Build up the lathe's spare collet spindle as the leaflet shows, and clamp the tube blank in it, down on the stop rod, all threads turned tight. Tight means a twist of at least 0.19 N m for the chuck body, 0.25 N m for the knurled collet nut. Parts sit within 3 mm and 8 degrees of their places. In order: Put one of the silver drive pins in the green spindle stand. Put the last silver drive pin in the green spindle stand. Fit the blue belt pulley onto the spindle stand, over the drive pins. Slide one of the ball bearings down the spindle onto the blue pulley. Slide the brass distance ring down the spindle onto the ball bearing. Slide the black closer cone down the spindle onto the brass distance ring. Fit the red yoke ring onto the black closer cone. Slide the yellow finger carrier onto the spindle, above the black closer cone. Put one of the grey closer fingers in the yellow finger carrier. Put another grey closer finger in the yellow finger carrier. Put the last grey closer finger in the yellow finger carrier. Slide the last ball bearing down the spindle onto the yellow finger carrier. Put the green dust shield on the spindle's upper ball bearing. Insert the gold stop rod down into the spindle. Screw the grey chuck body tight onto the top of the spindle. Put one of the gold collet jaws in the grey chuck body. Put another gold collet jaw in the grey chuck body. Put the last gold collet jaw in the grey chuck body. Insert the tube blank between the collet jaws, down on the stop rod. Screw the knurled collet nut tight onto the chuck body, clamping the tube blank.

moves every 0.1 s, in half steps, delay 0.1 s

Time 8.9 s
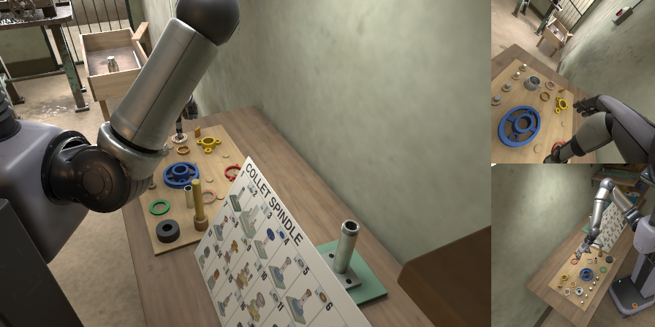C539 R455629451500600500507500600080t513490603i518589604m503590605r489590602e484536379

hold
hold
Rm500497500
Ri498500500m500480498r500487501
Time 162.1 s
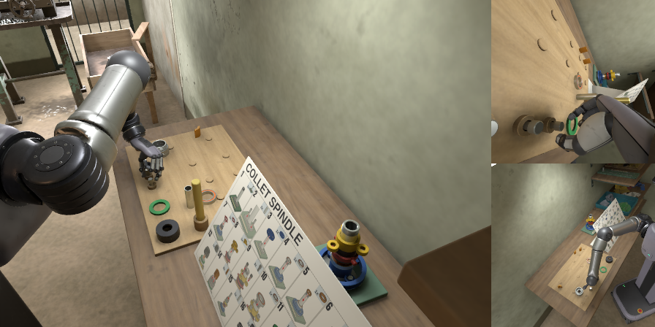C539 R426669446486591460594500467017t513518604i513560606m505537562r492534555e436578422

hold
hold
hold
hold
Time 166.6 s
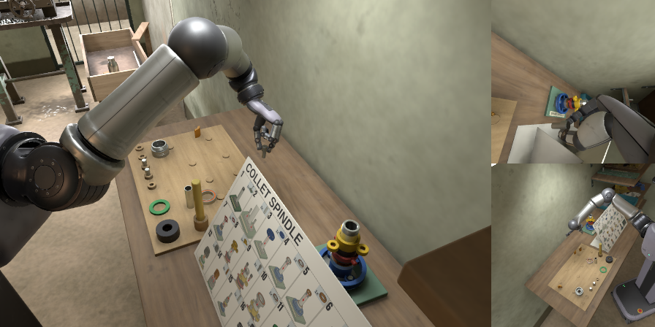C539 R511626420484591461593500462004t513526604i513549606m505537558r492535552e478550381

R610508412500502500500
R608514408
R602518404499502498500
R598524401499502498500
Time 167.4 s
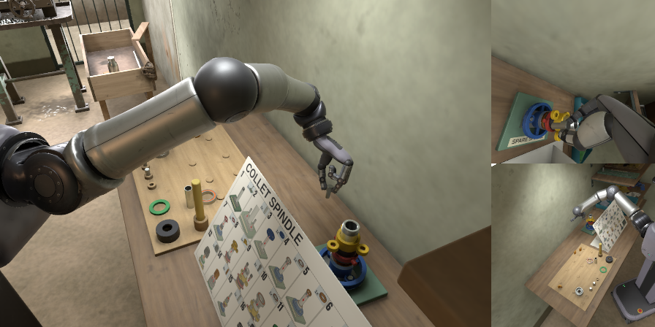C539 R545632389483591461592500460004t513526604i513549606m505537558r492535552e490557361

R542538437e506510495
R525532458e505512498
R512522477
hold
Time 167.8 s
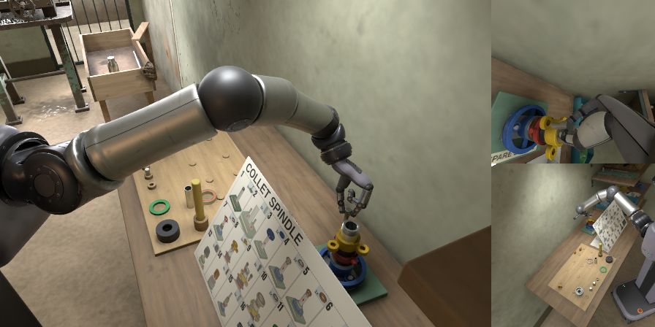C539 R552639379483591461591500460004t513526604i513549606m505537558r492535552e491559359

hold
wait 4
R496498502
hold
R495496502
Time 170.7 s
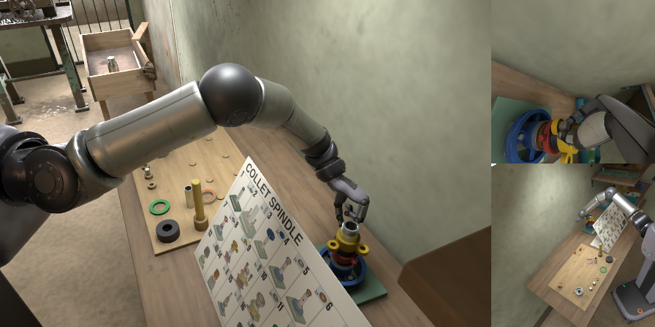C539 R553647378492593464591491459004t513525605i513548606m505537558r492535551e491560363

hold
Rt501507499
Rt502507498m500500499
Rt501503499i500498499
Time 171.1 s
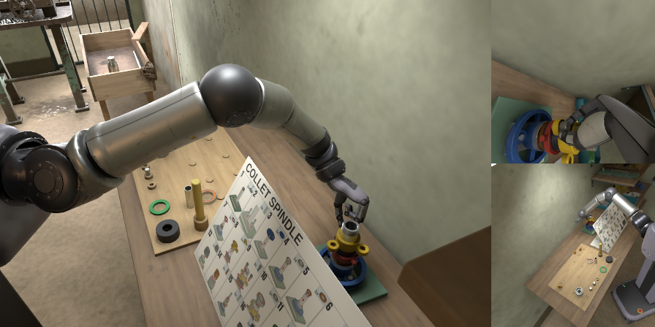C539 R553647378492593463591491459004t512525605i513548606m505537558r492535551e491561363

R497502497t500499500i500499500m500500501
R497500497t500498500i500501500m500500501
R496498495t500497500i500503500
R496492495t500496500i500504500
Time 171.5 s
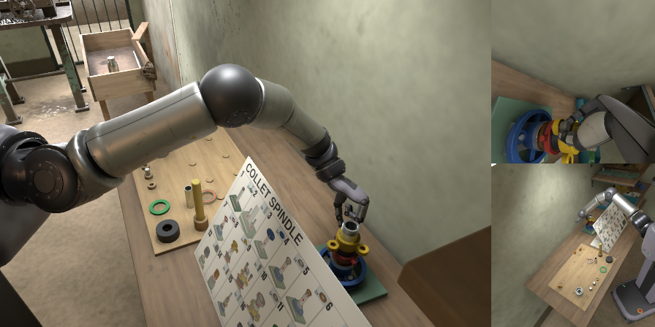C539 R553647378492593463591491459006t512524605i513549606m505537558r492535551e491561363

R496482495t500493500i499510500m500500501r500500501
R491464504502498499500t500495500i499510500m500500502r500499503
R483446521504490498500t500497500r500499504
R468436545506480499500m500500502e463438514
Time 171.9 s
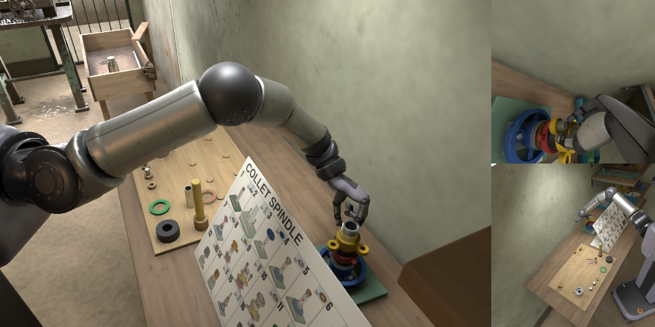C539 R553645378492593464591492459016t512519605i513557606m505537559r492534552e490559363

R448434574508470499500i500501500m500500502e444422536
R430440593509464500500r500500501e439422540
R415448604509460500500
R407458605509460500500m500500501
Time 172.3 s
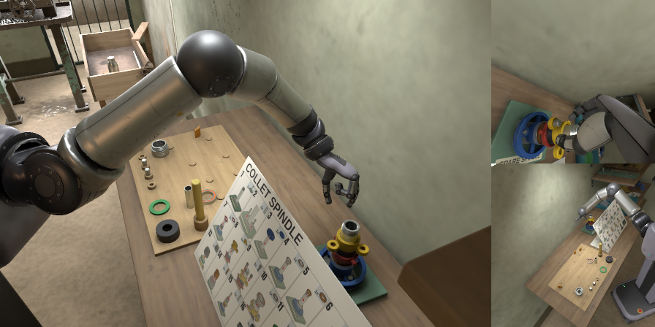C539 R546635388498594467596492472018t512518605i512561606m505537561r492534555e483548366

R403468602512460501500
R398474600512460501500
R393480598510462502500
R389486595510462502500
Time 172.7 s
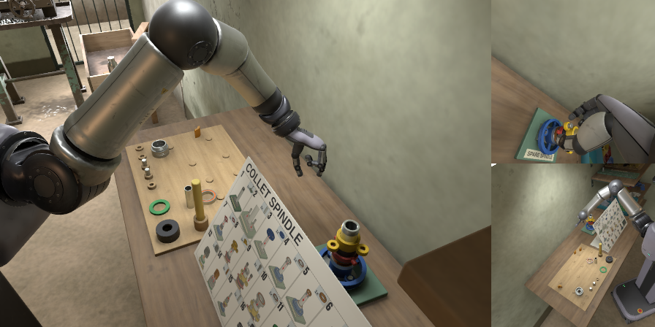C539 R531630405504596472600494494018t512518605i512561606m506537562r492534555e475540369

R386490593511462504500
R384496589509462505500
R382498583509462505500
R378504581509462505500
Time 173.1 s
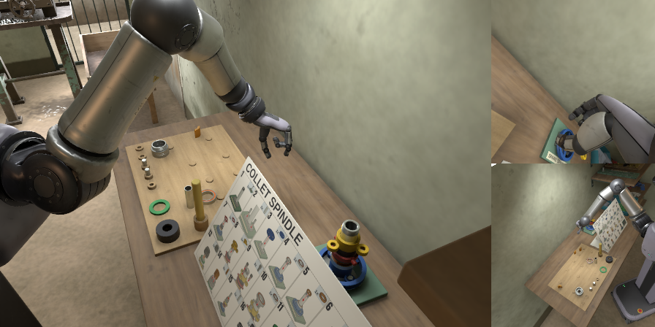C539 R514628420508597479599495515018t512518605i512561606m506537562r492534555e470536372

R375508578510462507500
R373512574510462507500
R373514570510464507500
R371518564508464508500
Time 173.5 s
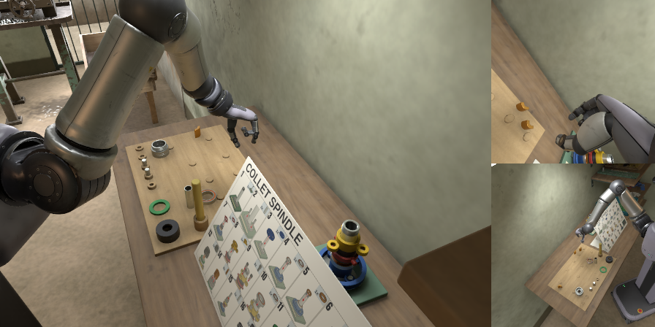C539 R494629434510598485594496535018t512518605i513561606m506537562r492534555e465534377

R369522561508464508500
R368528557508462508500
R368532552508462508500
R368536548506464508500
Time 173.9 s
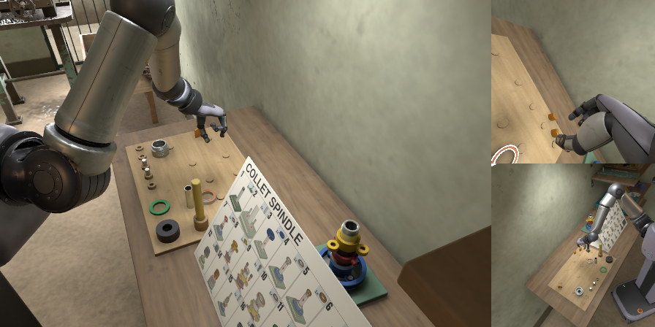C539 R473633444509599491585497553018t512518605i513561606m506537562r492534555e460534384

R366540544506464508500
R367544540506464508500
R367548535506464508500
R368554528504464509500
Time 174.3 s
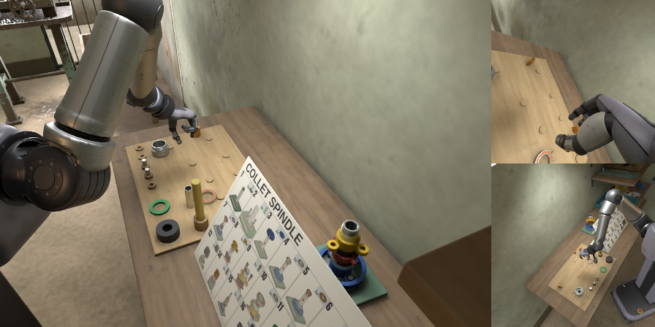C539 R452639452506600496572499569018t512518605i513561606m506537562r492534555e453537394

R370560523504466509500
R381566518503468507500
R396568512503472507500
R422564506502480505500
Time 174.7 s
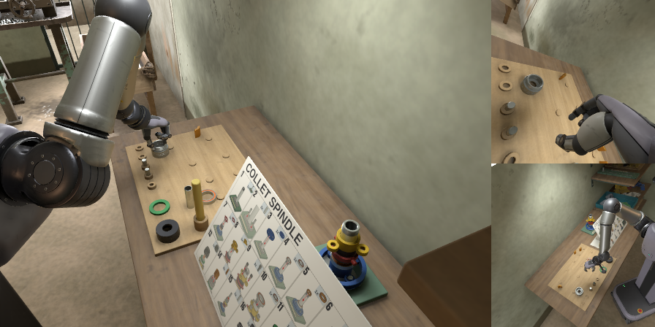C539 R432649456502600499557500582018t512518605i513561606m506537562r492534555e445543404

R449554503
R472540501
R487522499
hold
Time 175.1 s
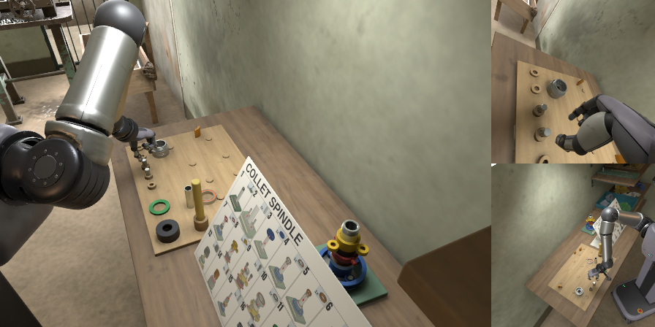C539 R421658458500600500550500586018t512518605i513561606m506537562r492534555e441551411

hold
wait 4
R501500497
hold
hold
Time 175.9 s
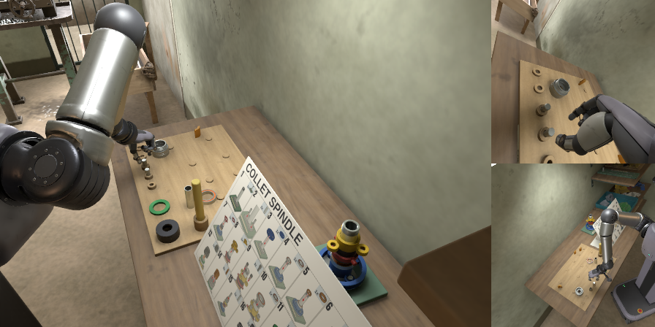C539 R421659457500600500550500587018t512518605i513561606m506537562r492534555e440552412

hold
hold
R497522499500498500500
R497544499
R497558499
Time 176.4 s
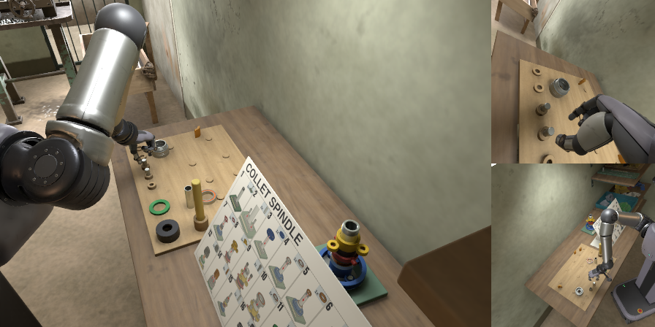C539 R421660457500600500550500587018t512518605i513561606m506537562r492534555e441552412

R497558499
R499546498
R499534498
R499520498
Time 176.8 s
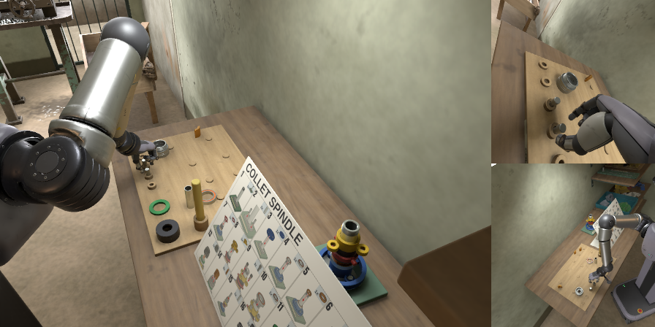C539 R421669457499600500549501587018t512518605i513561606m506537562r492534555e440560416

hold
hold
hold
hold
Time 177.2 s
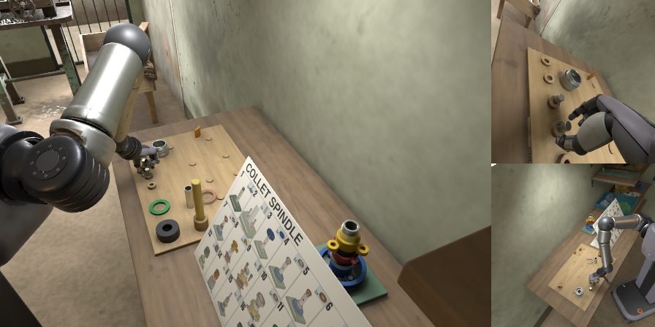C539 R421672457500600500549500587018t512518605i513561606m506537562r492534555e440562417

Rt500506500i500493500
hold
Ri500493500
Rt500505500i501493500
Rt500504500i501493500
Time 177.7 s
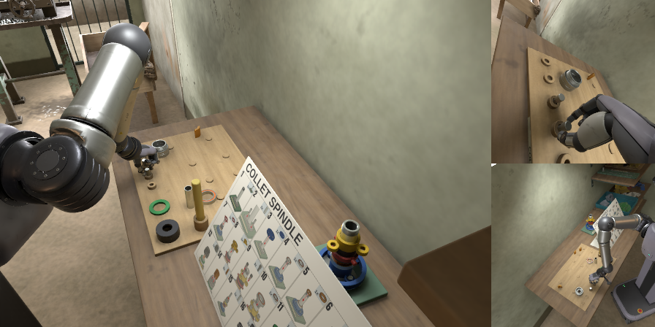C539 R421672457499600500549500587009t512523605i513554606m506537562r492534555e440562417

Rt500505500i501493500
Rt500502500
Rt501505498i501494497
Rt501510497i502490496m500500497r500500497
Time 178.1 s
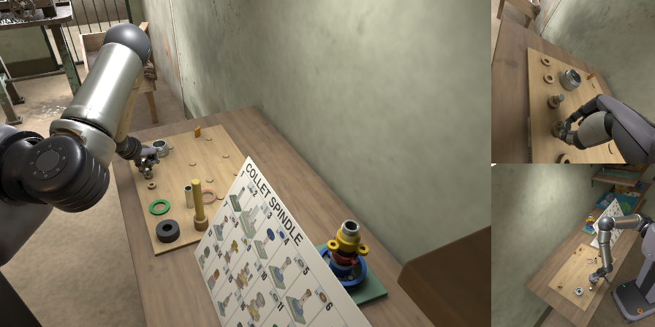C539 R421672457500600500549500587005t512525605i513550607m506537562r492534555e440562417

hold
Rt501511497i501490497
Rm500500497r500500498
Rt501510497r500500498
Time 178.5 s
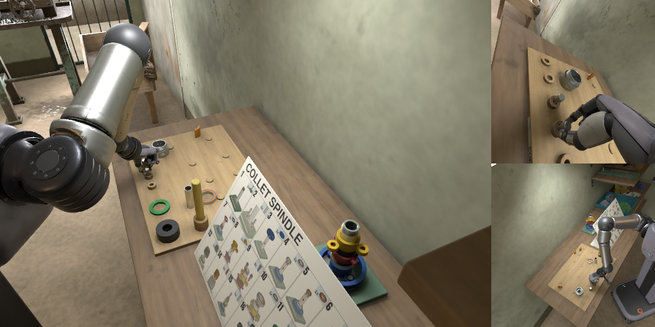C539 R421672457499600500549500587004t513526605i513549606m506537559r492534553e440562417

hold
Rm500500497r500500498
hold
R498496501t501508498i502491497r500501498
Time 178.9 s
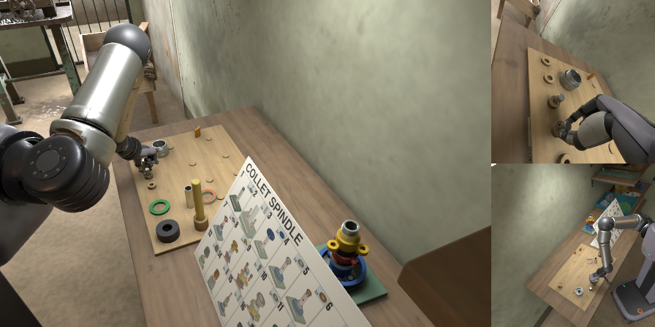C539 R421672457499600500549500587004t513526604i513549606m506537556r492534550e440562417

R498484501t501507498i502492497m500500498
R498468501t500506499i501493498m500500499
R502446499t500505499i500494498m500500501r500501500
R506424499502506499500r500500501
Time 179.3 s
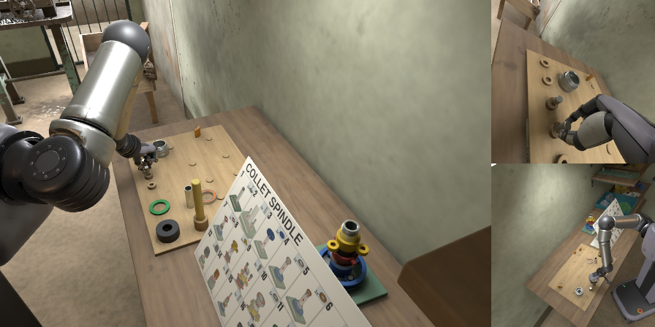C539 R421669457500600500549500587005t512526605i514549606m506537554r492535549e440561417

R527404501499524498500t501505499i501495499m500500502
R548392505499546498500m500500502r500500502
R568392505500562500500e524434446
R581400505500572500500t501504499m500500502
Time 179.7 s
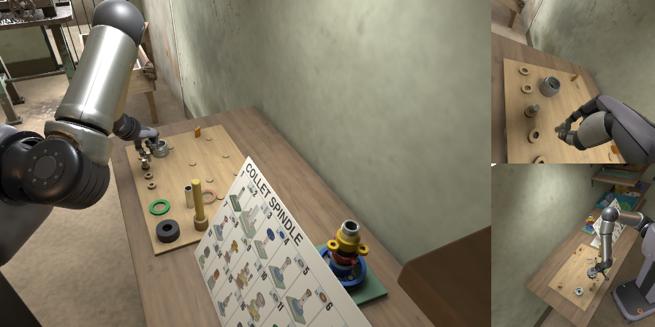C539 R426654458500600500562500579005t513526605i513549606m506537556r492535550e441550410

R590410501500576500500
R598418498498578501500r500499501
R601424495498576501500t500504499
R602430492500576500500i500496498
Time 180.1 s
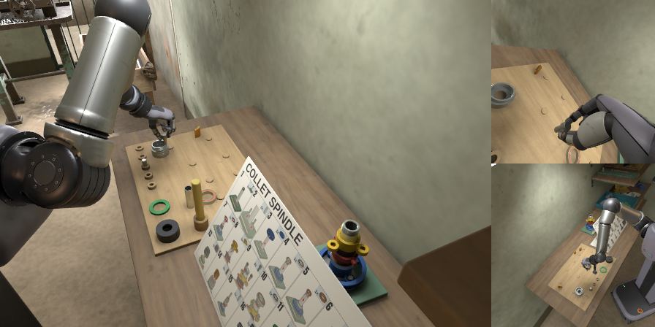C539 R441640459500600500589500547005t513525605i514549606m506537558r492535551e446542403

R604434487499576498500
R604440482499578498500
R606444477499578498500
R607448474500576500500
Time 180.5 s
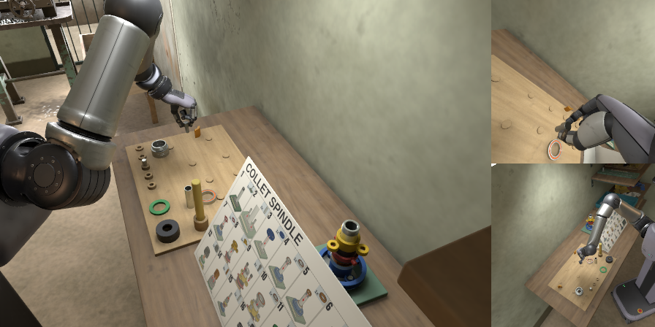C539 R458629457500600500600500505005t513525605i513549606m506537558r492534552e452540398

R610450466500576500500
R612454461500576500500
R613458454499576498500
R615462449497576499500
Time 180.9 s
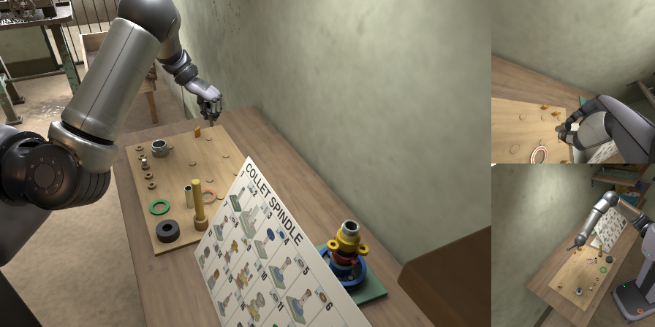C539 R476622452499600500593501463005t513525605i513549606m506537558r492534552e458541394

R617468439497574499500e538512481
R618472430500572500500
R614478423499568498500
R611484415499562498500
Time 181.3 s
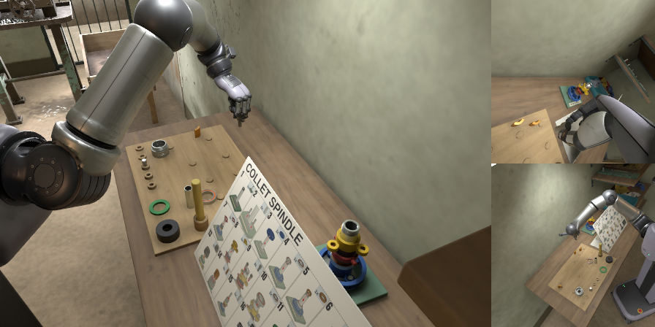C539 R496617442499600500570500428005t513525605i513549606m506537558r492534552e465543391

R608492408499550498500
R603500402499538498500
R596506396
R589512390e539502430
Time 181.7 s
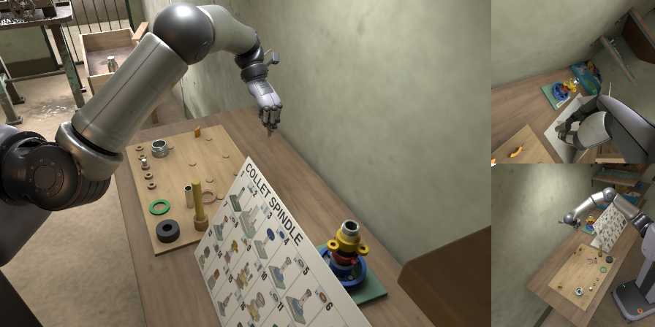C539 R513616427500600500547500412005t513525605i513549606m506537558r492534552e473545384

R583518386500504500500e536500425
R577524383
R569530379
R564536377
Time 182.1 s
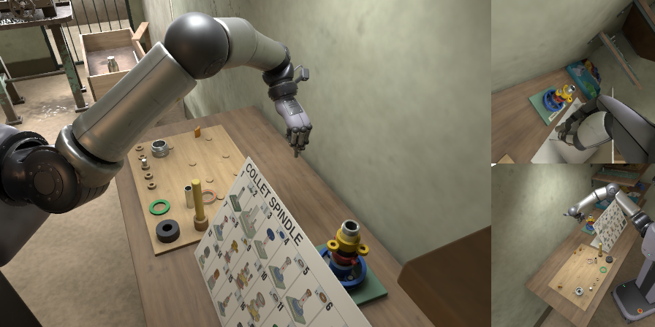C539 R528619409500600500545500410005t513525605i513549606m506537558r492534552e479545372

R555542377e508496444
R548546376e493486470
R541550376e482478495
R535552377e484482509
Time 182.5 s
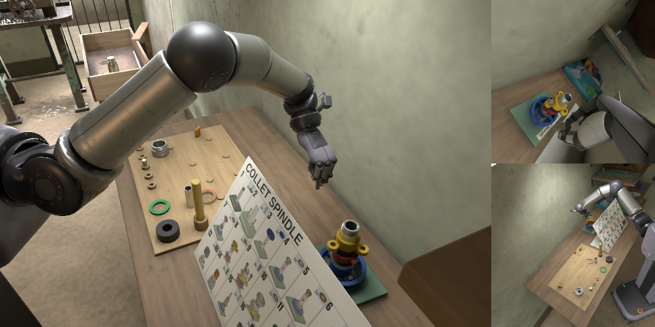C539 R537626389499600500545501411005t513525605i513549606m506537558r492534552e482545362

R528554387e489490520
R522552402e494500527
R514544428e497506532
R506536454e499510533
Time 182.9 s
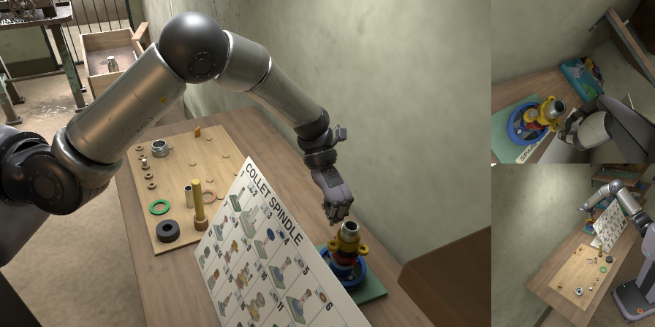C539 R542635371499600500545501410005t513525605i513549606m506537558r492534552e480543364

R502522475
hold
hold
hold
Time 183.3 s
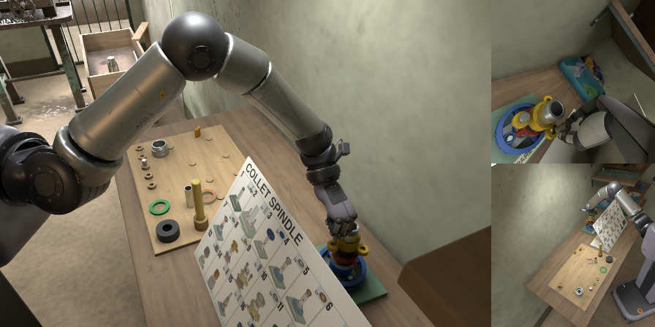C539 R543639367500600500545500410005t513525605i513549606m506537558r492534552e479544368

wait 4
R496498502
hold
hold
R496504502t500508498i501494499
R496510500m500500499r500501499
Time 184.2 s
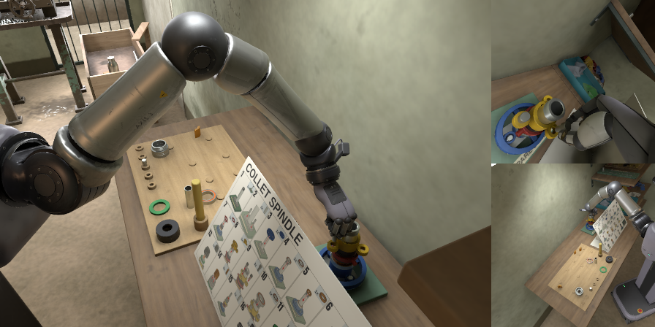C539 R543639367500600500545500410005t513525605i513549606m506537558r492534552e479544368

R496516500i501493498
R496516500m500500498r500501498
R496514500
R498512501
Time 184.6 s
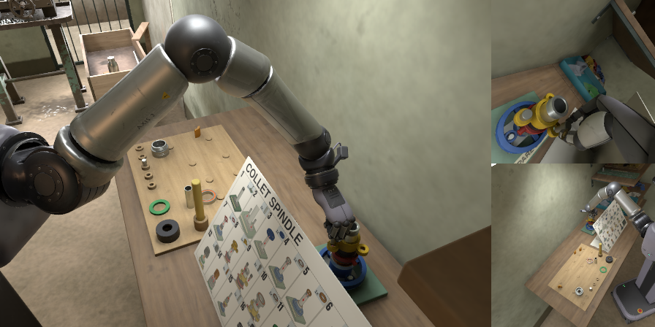C539 R542642367500600500544500410004t512526605i513549606m506537557r491535550e480545368

R498508501
R498504501
hold
hold
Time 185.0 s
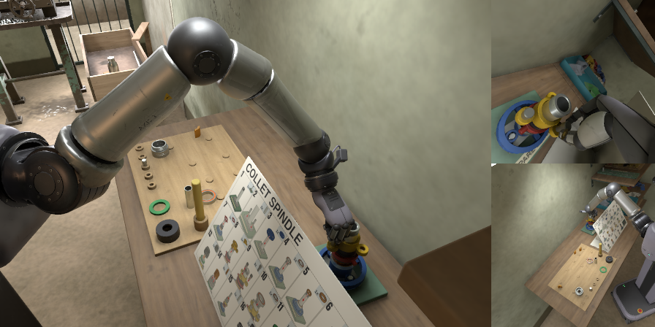C539 R542643367500600500545500410004t512526605i513549606m506537556r492535550e481546369

R497508499
R498516501
R498522501
R498520501
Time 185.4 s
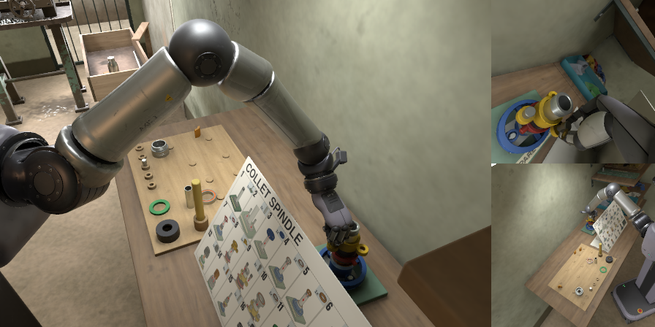C539 R542645367500600500545500410004t512526605i513549606m506537556r492535550e481547369

R498514501
hold
hold
hold
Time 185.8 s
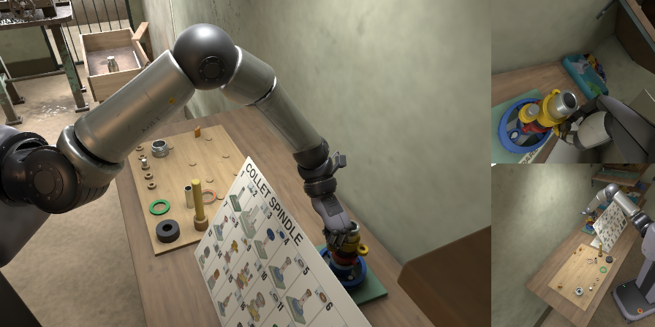C539 R542647367500600500545500410004t512526605i513549606m506537556r492535550e482549370

R498500501t501503499i501496499
R498498501t500501500i500501500
R498496501t500499500i500502500
R498494501t500497500i500503500
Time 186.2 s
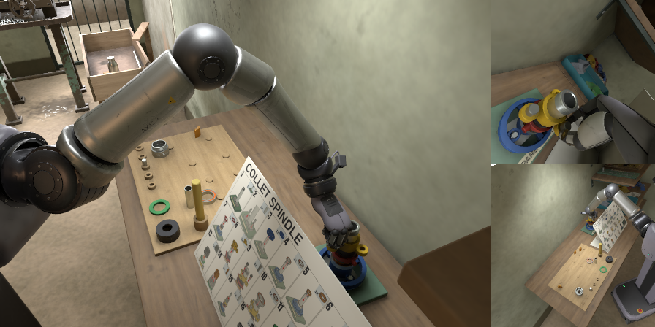C539 R542647367500600500545500410005t512525605i513550606m506537556r492535550e482549370

R497492499t500496500i499504500
R497488499t500492500i499509500m500500502r500500501
R497484499t500495500i499509500m500499503r500499503
R498472501m500500504r500499504
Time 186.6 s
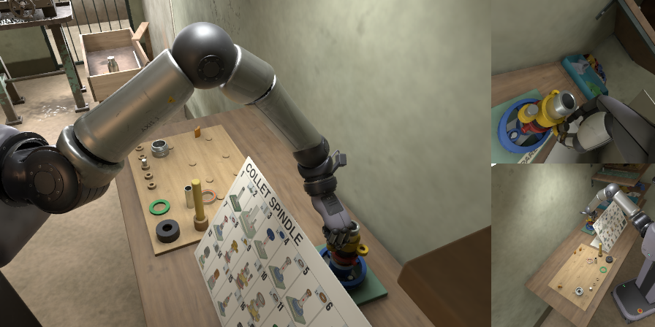C539 R542646367500600500545500410014t512520605i512556606m506537557r491535550e482548369

R498444501m499500504r500499504
R498416501m500500502e463456495
R497394499i500499500m500500502r500500502e452446500
R496384500e445446505
